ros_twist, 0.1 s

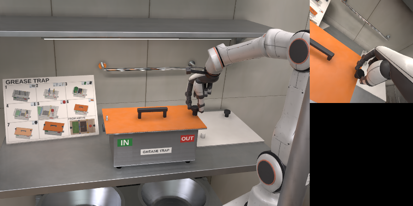R 570 -119 226, 1 0 -100, 92 -38 1, 5, tips 1 47 177, 40 82 178, 9 64 97, -14 59 87, -30 57 79. Base. Camera -352 786 761, 74 -55 -38, -58 -81 5

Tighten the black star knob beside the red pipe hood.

twist: {linear: {x: 0.000, y: 0.000, z: 0.000}, angular: {x: 0.00, y: 0.00, z: 0.00}}
gripper: {position: 0.000}
thumb: {thumb_x: 0.019, thumb_y: -0.008, thumb_z: -0.008}
index: {index_x: -0.014, index_y: 0.008, index_z: 0.001}
middle: {middle_x: 0.000, middle_y: 0.000, middle_z: 0.000}
ring: {ring_x: 0.001, ring_y: 0.000, ring_z: 0.009}
little: {little_x: -0.006, little_y: 0.002, little_z: 0.012}
cmd_vel: {linear: {x: 0.000, y: 0.000}, angular: {z: 0.00}}
